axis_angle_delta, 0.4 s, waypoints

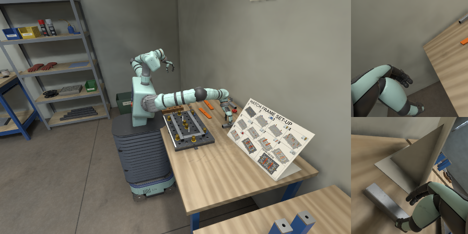R 631 -300 21, 0 0 -100, -3 -100 0, 41, tips 12 12 104, 17 66 105, 4 66 105. L 361 380 240, 0 -1 -100, -94 -34 0, 45, tips 13 -10 104, 17 -67 105, 3 -69 105. Base. Camera 24 -1230 762, 18 82 -54, 97 -25 -5

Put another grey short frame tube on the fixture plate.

right position: -0.3 0.1 -3.2; rotation: -0.52 0.54 -0.66 0.8; gripper: 3.3; thumb: 0.0 0.5 0.0; index: 0.0 -0.5 0.0; middle: 0.0 -0.5 0.0
left position: 0.0 0.0 0.0; gripper: 4.6; thumb: 0.0 0.1 0.0; index: 0.0 -0.1 0.0
base: 0.0 0.0 0.0
